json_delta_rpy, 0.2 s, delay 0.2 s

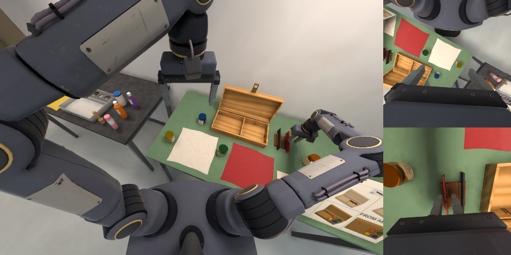R 432 -632 88, 0 0 -100, 38 93 0, 22. L 310 4 540, 0 0 -100, 0 100 0, 110. Base. Head 0 55. Camera 44 -3 789, 57 0 -82, 0 -100 0

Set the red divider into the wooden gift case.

{"right": {"position": {"x": 0.6, "y": -4.2, "z": -14.1}, "rotation": {"roll": 0.0, "pitch": 0.0, "yaw": -0.5}}, "left": {"position": {"x": -0.3, "y": 0.3, "z": 0.1}}}
